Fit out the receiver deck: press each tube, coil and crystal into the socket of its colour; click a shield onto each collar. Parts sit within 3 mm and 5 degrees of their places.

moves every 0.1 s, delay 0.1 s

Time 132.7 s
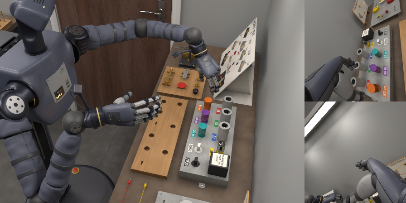C542 R490669447562514577577471443096t515488623i521606624m504606625r487607622l472604602e409740397 L551724529523597510458501591074t515497624i523408625m506409625r490460566l479461559e482696605

L451501497503511492500
L455501497503510493500
L465501498503508495500
L476501498502506497500
L489501499
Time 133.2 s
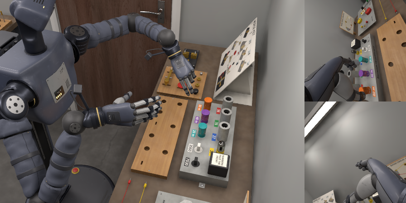C542 R489669447562514577577471443096t515488623i521606624m504606625r487607622l472604602e409740397 L531724528537592510473500596074t515497624i523408625m506409625r490460566l479461559e473696615

L497501499500501500500
hold
L500500500
hold
hold
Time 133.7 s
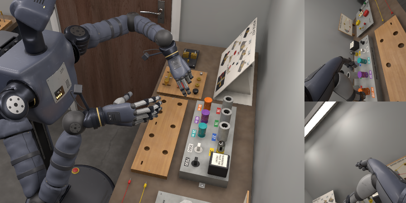C542 R490669447562514577577471443096t515488623i521606624m504606625r487607622l472604602e409740397 L530724528537592510474500597074t515497624i523408625m506409625r490460566l479461559e473696616

hold
hold
hold
hold
hold
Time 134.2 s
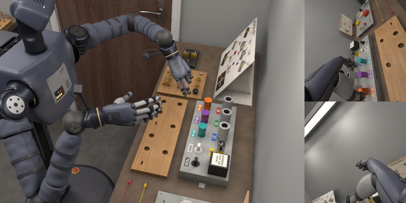C542 R490669447562514577577471443096t515488623i521606624m504606625r487607622l472604602e409740397 L530724528537592510474500597074t515497624i523408625m506409625r490460566l479461559e473696616

done
